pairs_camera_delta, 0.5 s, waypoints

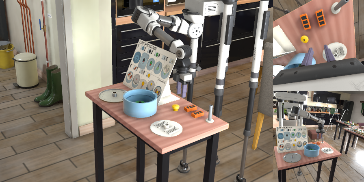R 231 12 1987, -1 91 41, 43 37 -82, 37. Base. Camera 1763, 1 -91 -41

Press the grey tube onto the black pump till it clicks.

position x=+149 y=+26 z=-36 rotation rx=+0.1 ry=+5.3 rz=+2.5 | base forward=+0 left=+0 turn_left=+0.0
